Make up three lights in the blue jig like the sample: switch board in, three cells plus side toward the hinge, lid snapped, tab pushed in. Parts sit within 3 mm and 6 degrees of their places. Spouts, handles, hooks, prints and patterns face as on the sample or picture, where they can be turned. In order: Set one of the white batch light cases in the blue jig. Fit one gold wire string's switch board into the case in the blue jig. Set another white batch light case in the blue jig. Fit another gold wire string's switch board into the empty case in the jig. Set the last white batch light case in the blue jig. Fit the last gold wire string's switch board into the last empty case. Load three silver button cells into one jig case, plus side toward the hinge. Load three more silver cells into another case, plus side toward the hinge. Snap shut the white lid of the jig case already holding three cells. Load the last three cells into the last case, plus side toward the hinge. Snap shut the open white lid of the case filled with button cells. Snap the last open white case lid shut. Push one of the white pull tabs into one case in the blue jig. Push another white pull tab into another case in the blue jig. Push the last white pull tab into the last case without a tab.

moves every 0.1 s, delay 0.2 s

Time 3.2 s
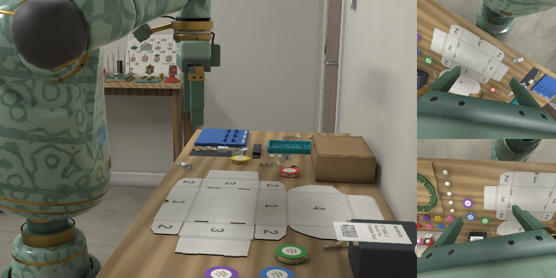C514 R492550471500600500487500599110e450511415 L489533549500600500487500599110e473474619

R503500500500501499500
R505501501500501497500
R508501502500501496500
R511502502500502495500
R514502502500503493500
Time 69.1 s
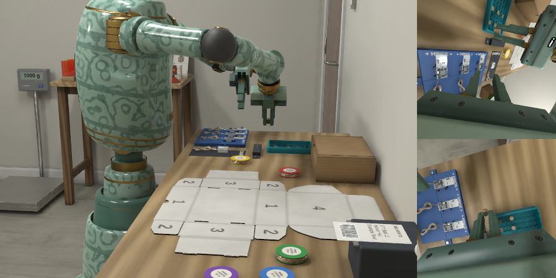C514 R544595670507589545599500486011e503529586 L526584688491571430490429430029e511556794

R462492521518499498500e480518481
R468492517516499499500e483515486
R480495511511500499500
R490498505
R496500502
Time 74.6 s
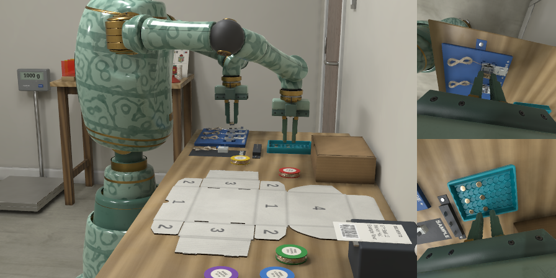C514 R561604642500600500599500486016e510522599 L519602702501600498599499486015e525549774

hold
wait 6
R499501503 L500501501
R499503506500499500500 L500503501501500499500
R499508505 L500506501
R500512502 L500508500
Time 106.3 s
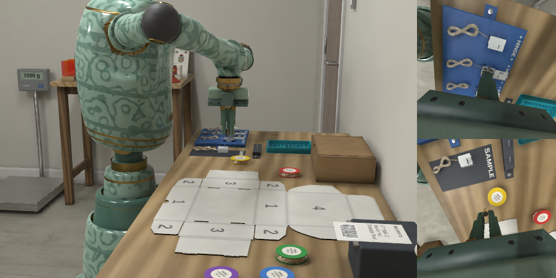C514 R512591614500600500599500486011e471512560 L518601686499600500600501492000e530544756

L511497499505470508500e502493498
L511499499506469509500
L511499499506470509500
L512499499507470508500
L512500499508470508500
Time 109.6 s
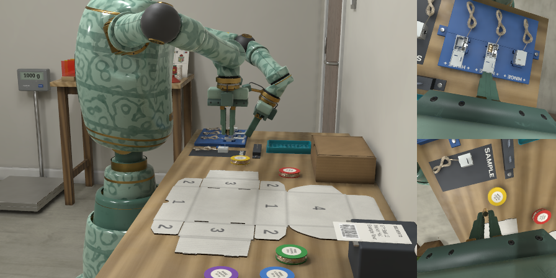C514 R512591614500600500599500486011e471512560 L532609685454588508513498599000e532538745

L496490501
L493490501
L491490501500500498500
L489491502499500495500
L487493503499500493500e501495513
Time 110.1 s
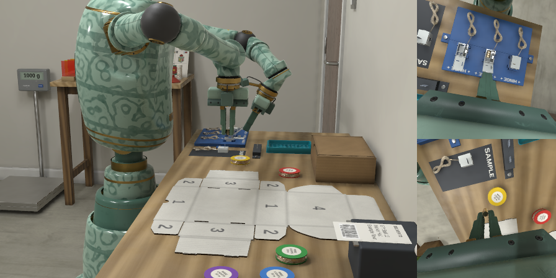C514 R512591614500600500599500486011e471512560 L529604685455589508513498599000e533535747

L486495503499501490500
L486497502498501488500
L487500502498500486500
L487502503498500485500
L486503503498500485500
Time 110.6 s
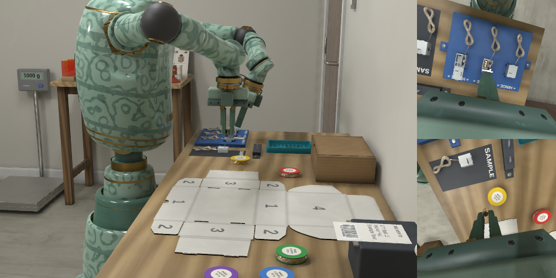C514 R512591614500600500599500486011e471512560 L522602686474596505514498599000e533531753

L487504502498500485500
L490506502499500488500
L493507501499500491500
L496507501499501494500
L499507500
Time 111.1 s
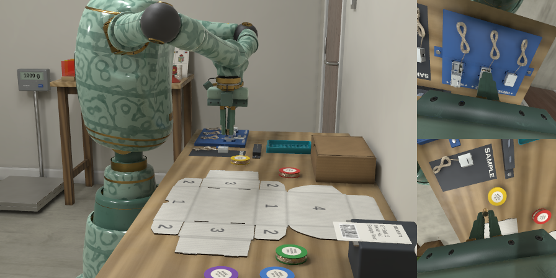C514 R512591614500600500599500486011e471512560 L517604687498600502513498599000e533529753

L501508500
L502509501
L503511501
L503512501
L504512501
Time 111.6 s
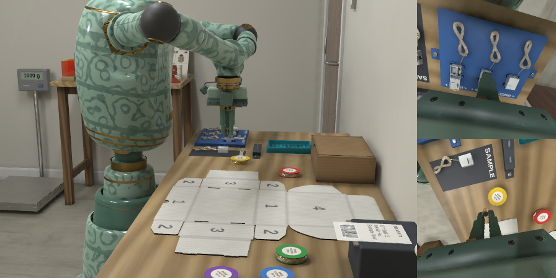C514 R512591614500600500599500486011e471512560 L516606687500600501514499599000e533530753

hold
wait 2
R503499505502500499500 L503503501
R504499512504500499500 L504493501500501499500
R506499528509500499500 L503482500498507499500e500494506
R508499543514500498500 L501475500496514500527e500492511
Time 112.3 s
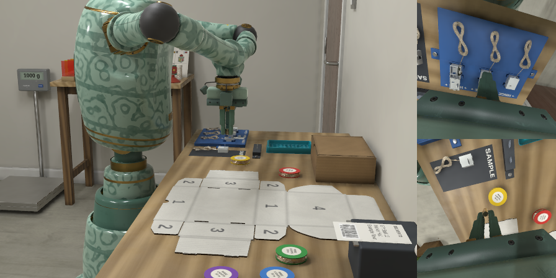C514 R513591615501600502599500486011e472513560 L517606687500600502514498599000e533529753

R509499552518500497500 L501481500494522500500
R510500555519500497500 L503490500493529499500
R510500556520500497500e519514511 L503495500492532499500
R510499557520500497500e519514511 L503495500492532498500
R511499556520500497500 L503495500492532496500
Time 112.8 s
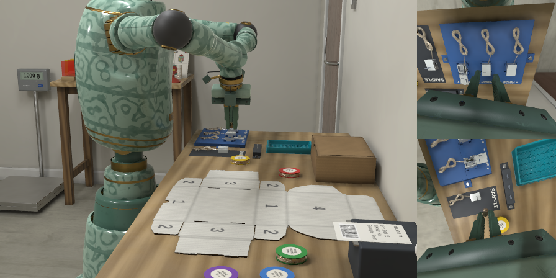C514 R517591639504596528599500487011e481518565 L518597687500600492549507587027e533530761

R511500556520500497500 L502495499491532495500
R511500556520501497500 L503495499491532495500
R510499554519501498500 L502495500491532494500
R508499545516500498500 L502495500491531493500
R506499533512500498500 L503495499491531492500
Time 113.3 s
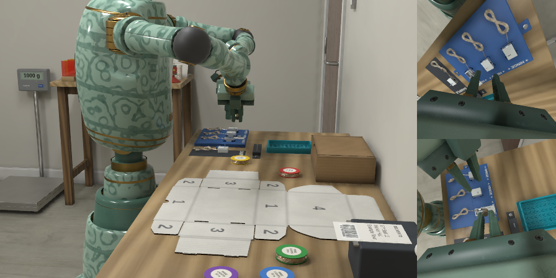C514 R523591669508581559599500486011e492530574 L520595687498597478589511543027e530536771

R503500518507501498500 L503495499491531491500
R501500507503501499500 L503495500491530490500
L502495499490530489500
L502494498490530488500
L503493498490530487500
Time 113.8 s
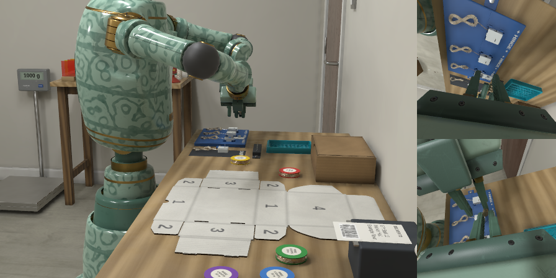C514 R525591680510571570599500486011e494535577 L522593687497593464599499488027e526541779

L503492498489529487500
L502491497489529486500
L502490497489529484500
L501488496488528483500
L501487495487528483500
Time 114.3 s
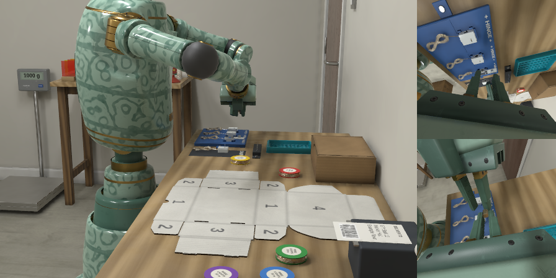C514 R525590680511570570599499486012e493535576 L524591687495588452576472441026e521546786

R500506503499500501506 L501487494486528483500
L503493498488527482500
R500500500 L502496500492518486500
hold
L499499500499501499500
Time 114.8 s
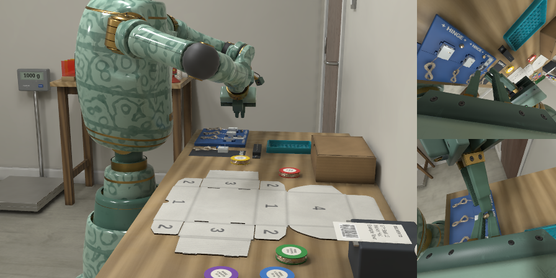C514 R525591681510571570599500486007e494536577 L525587686493579439528443423027e517549791

hold
L500500500
hold
hold
hold
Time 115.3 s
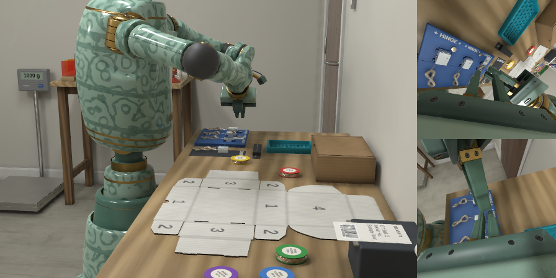C514 R525591680510571570599500486007e494536577 L525587686493578438524441423027e517550791

hold
hold
hold
hold
hold
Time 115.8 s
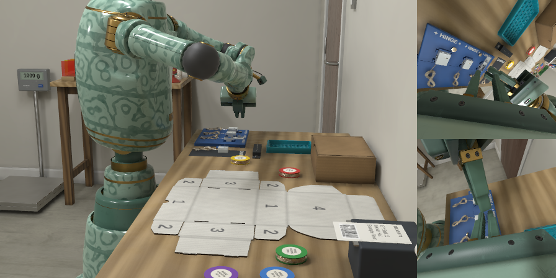C514 R525591680510571570599500486007e494536577 L525587686493578438525441423027e517550791

L501498505499502499500
R499500500500500500512 L502497513498504497500
R498501500498501501500 L504495528495509493500
R496502500496502502500 L507492541493513489500
R492504500492505504500 L508491546492515488500
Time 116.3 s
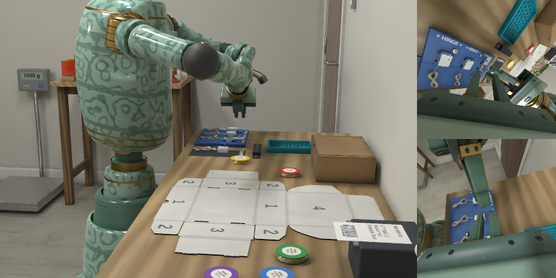C514 R525591680510571570599500486019e494535577 L526586690493577436519438424027e513549797

R488507499487507507500 L507492542493514489500
R485509498484509508500 L504495528496509492500
R484510497483509508500 L502498513498504496500
R484510497482509507500 L500500504
R484510497481509507500 L500500501
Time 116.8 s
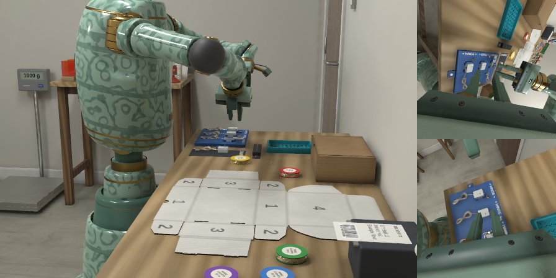C514 R520595680509584553596507473019e500531583 L529583709491571430491430429027e500544811

R484510498481509506500
R483510498481508506500
R483509498481508505500
R484509498482507505500
R487507499485505504500
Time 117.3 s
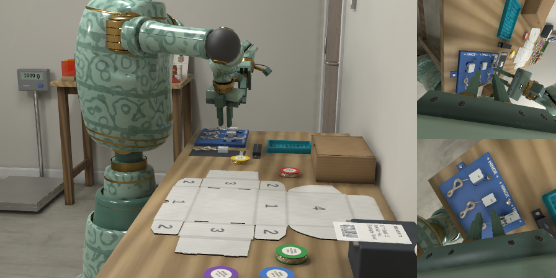C514 R511600678504598520590506456019e511526600 L529583710491571430491430430027e500544811

R491505499489504503500
R495503499494502501500
hold
hold
R500499500500500500500
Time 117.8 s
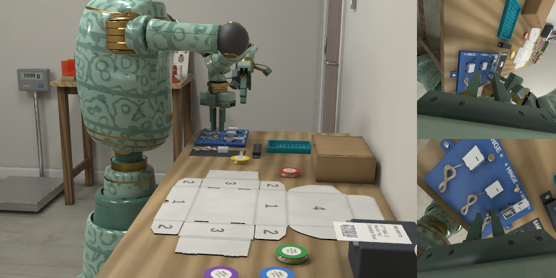C514 R506603678500600500586500449019e515525610 L529583710491571430491430430027e500544811

hold
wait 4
R498502501
R498504502
R498508501
R499509500
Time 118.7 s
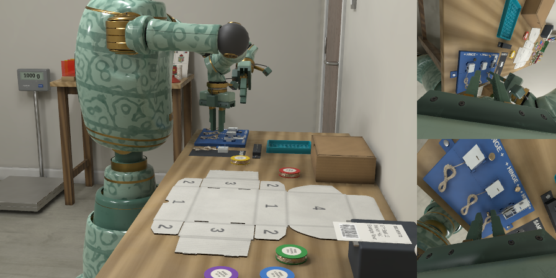C514 R506604678500600500586500449019e515525611 L529583710491571430491430430027e500544811

R499507500
hold
R498500501
R497500501
R497499502
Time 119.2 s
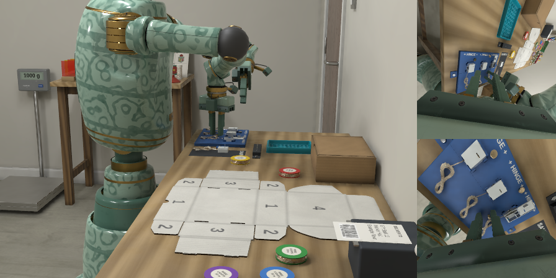C514 R506607678500600500586500449019e515527612 L529583710491571430491430430027e500544811

R497499502
R497498502
R497499501
R498499501
R498499501
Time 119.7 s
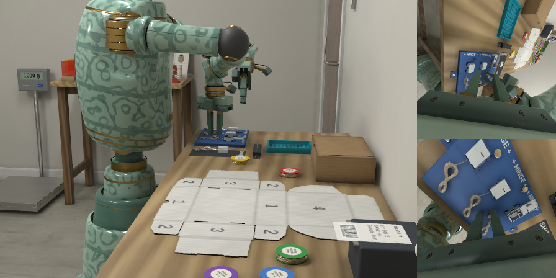C514 R504607679500600500586500449019e515527613 L529583710491571430491430430027e500544811

R498496501
R499493500500499500500
R500493499500496500500
R500496499500492500500
R500498498500482500500
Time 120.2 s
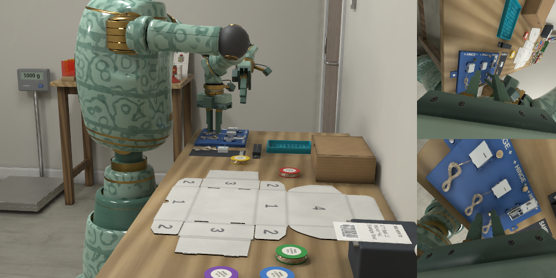C514 R504605680500600500587500451019e515526613 L529583710491571430491430430027e500544811

R500500497500474500500
R500500497500476500500
R500500497500483501500
R500500498500491500500
hold
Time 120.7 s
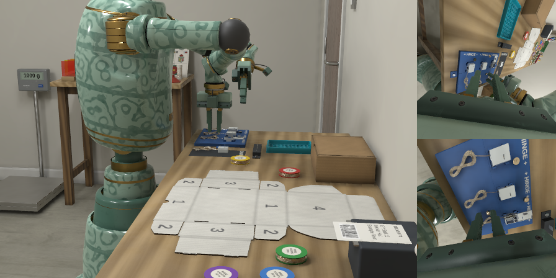C514 R504604678500600500599500485019e515522613 L529583710491571430491430430027e500544811

hold
hold
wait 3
R501501501 L500499500500498502500
R503503501500501500500 L500499500501495506500
R502508501 L500500500502488512500
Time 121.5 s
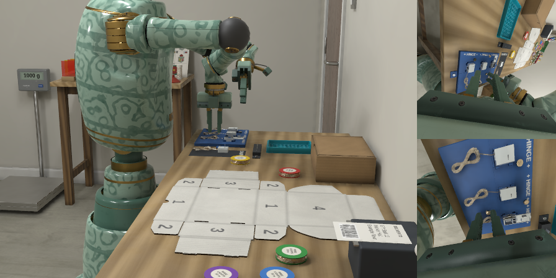C514 R504605678500600500599500487019e515522613 L529583710491571430492430429027e500544811

R501511501 L499500500503482518500
R500508500 L499500500503478522500
R500504500 L499499500503476524500
L500500500503476525500
R500500500500500500489 L500500500504476525500
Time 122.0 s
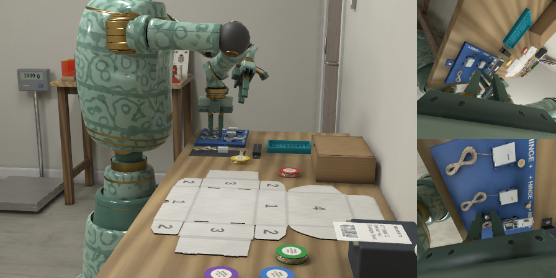C514 R505609679500600500599500486019e515524614 L529583710491571430538438432027e500542812

L500499500504476524500
L499499500504476524500
L499500500503476524500
R499499500 L500500500503475525500
R499495500 L500499500503475525500
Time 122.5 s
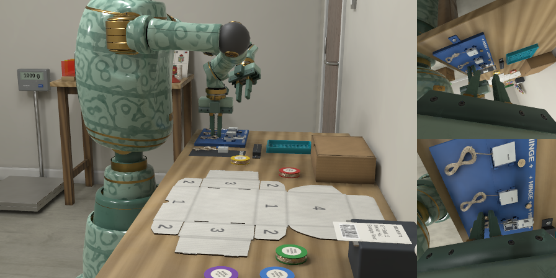C514 R505609679500600500599500486011e515524614 L529583710491571430585470458027e501541812

R500490499 L499499500504476524500
R506488498 L499500500504476524500
R515489496 L500500500503476525500e502493500
R530494493500499501500 L500500500503476525500
R542498489500498500500 L500500500504476524500
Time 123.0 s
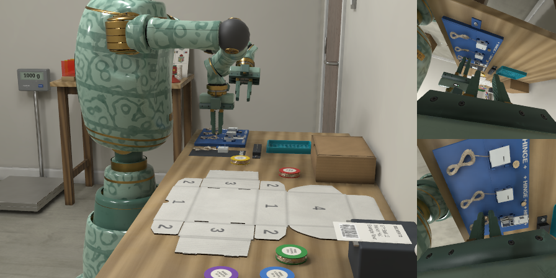C514 R508604678500600500599500486011e515521612 L529583710491571430599514501027e502538812

R543500488500498500500 L499500500504476524500
R535499491500498500500 L500499500503476524500
R521499495 L499499500503475525500
R509499498 L499499500503475525500
L499500500504476524500
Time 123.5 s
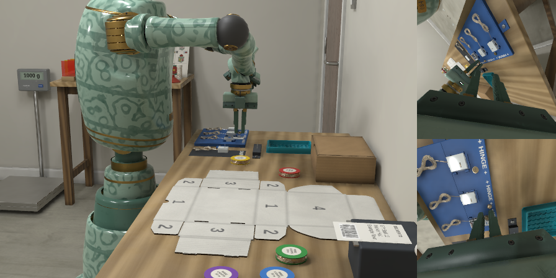C514 R527604673499600500599501489011e514519609 L529583710491571430573552544027e502536812

L500500500504476524500
L500499500503477523500
L500499500502479521500
L499500500502485516500
L499500500501491509500
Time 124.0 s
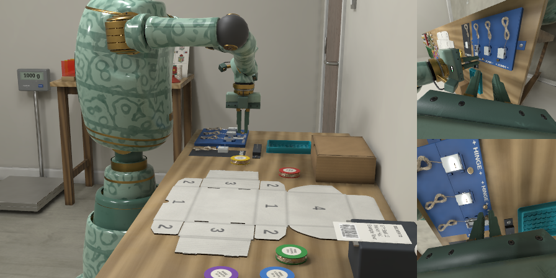C514 R527604673499600500599501489011e514519609 L529583710491571430521570568027e503534812

hold
L500499500500499501500
hold
hold
R500501506
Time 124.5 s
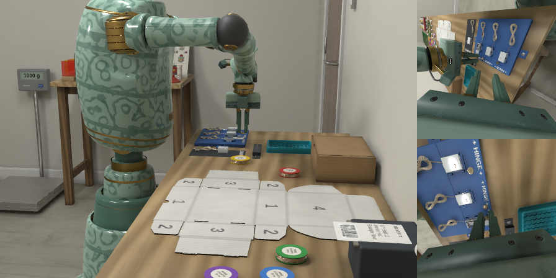C514 R527604673499600500599501489011e514519609 L529583710491571430509571570027e503534812

R501503512500499499500
R501506512
R500507508
R500506503
R500504501
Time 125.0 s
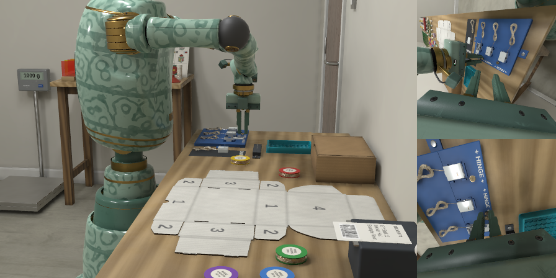C514 R528606677500600500600500490011e515521613 L529583710491571430509571570027e503534812

R500503500
hold
hold
R500500500500500500507
hold
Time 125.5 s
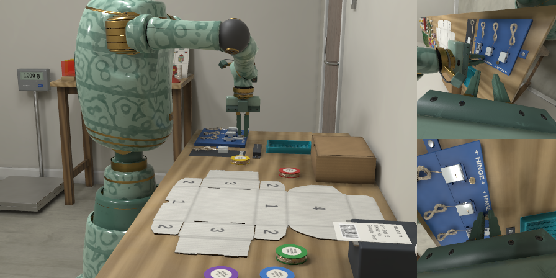C514 R528608677500600500600500490011e515522613 L529583710491571430509571570027e503534812

R499500500
hold
R499499499
R499499494
R499500490
R499500491
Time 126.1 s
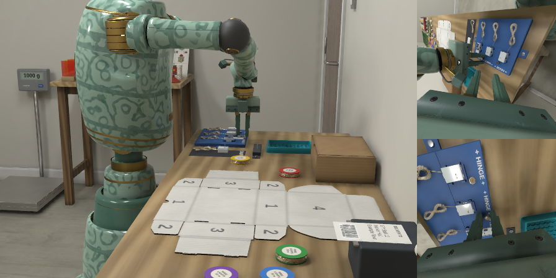C514 R528608677500600500600500490018e515522612 L529583710491571430509571570027e503534812

R499500494
R499502497
R499503499
R500503500
hold
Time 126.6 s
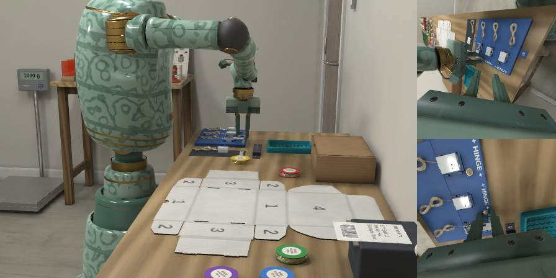C514 R527608674500600500600500490018e514522610 L529583710491571430509571570027e503534812

hold
R499499500500500500491
hold
hold
hold
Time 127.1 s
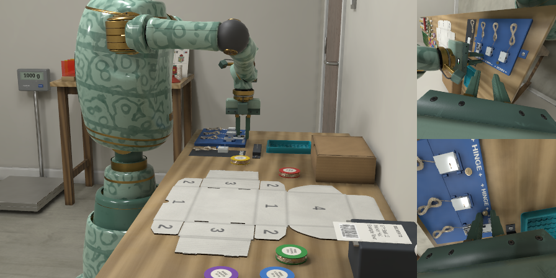C514 R527609674500600500600500490011e514523610 L529583710491571430509571570027e503534812

R500498500
R499490500500500500497
R499481500502500499500
R499475502506500499500
R499473503511501499500
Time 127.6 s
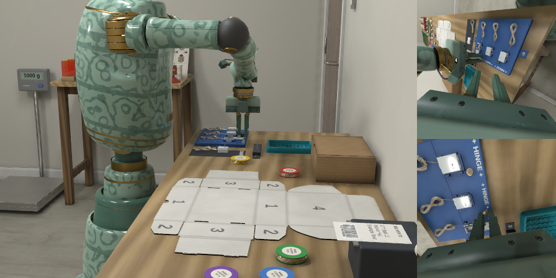C514 R527605674501600501600500490011e514520609 L529583710491571430509571570027e503534812

R498480504515501498500
R498488505518501497500 L499500499500500500497
R498493506520501498500 L499500498
R498493506520501498500 L499500494
R498493506520500498500 L498501486501500500500
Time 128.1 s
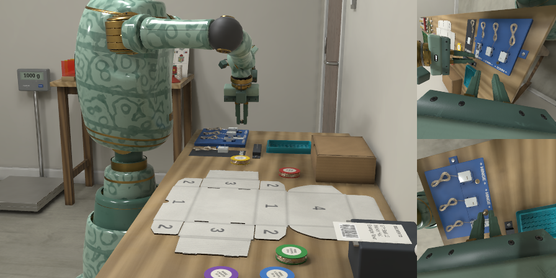C514 R527596676504596528599499488011e508523594 L529583710491571430509571570024e503534812

R498493506520500498500 L496502479
R498493505520501498500 L495502474
R498492505520501497500 L495502473500500499500
R498493505517501498500e482515483 L496502472501500499500
R499495504513500499500 L496502473
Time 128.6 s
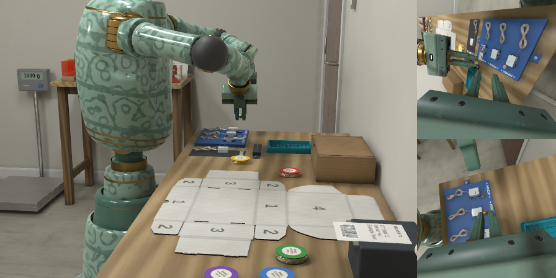C514 R526592679509579560599499487011e497534580 L527584699491572431510570571024e511536804

R499497503508500499500 L497502477e516500481
L497502482
R499500501501500500500 L498500490
L499499496
hold
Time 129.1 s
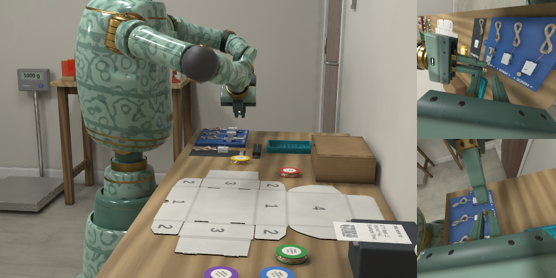C514 R525591680510571570599500486011e493537577 L526585688491572431510569571024e518537795

R499499500
L499500500
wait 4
L499500499
L497501498500499500500
L497503496
L497506494
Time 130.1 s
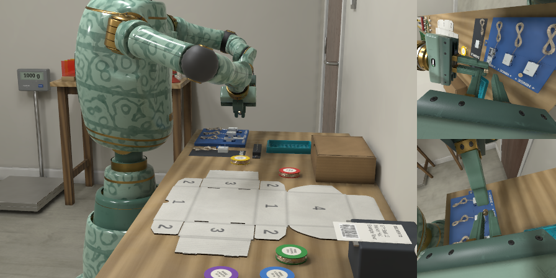C514 R525591680510571570599500486011e493537577 L526585687492572431510569571024e518537795

L498507493
L499506494
L500504496
L500502498
hold
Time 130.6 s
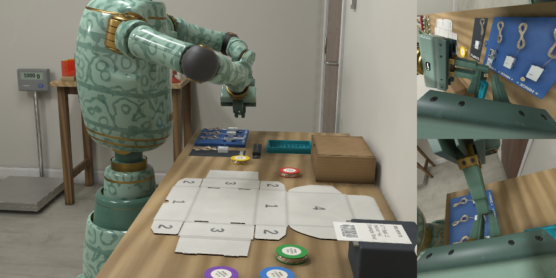C514 R525591680510571570599500486011e493537577 L525588684492572431509569571024e520539792

hold
L499500500500500500485
hold
hold
hold
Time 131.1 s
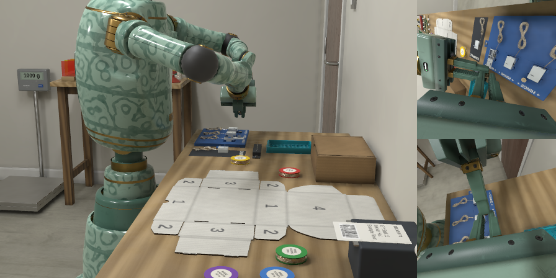C514 R525591680510571570599500487011e493537577 L525589684492572431509570571010e520540792

hold
hold
R500499500500500500508
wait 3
R499501499
R499503497
R499504496 L500499500500500499497
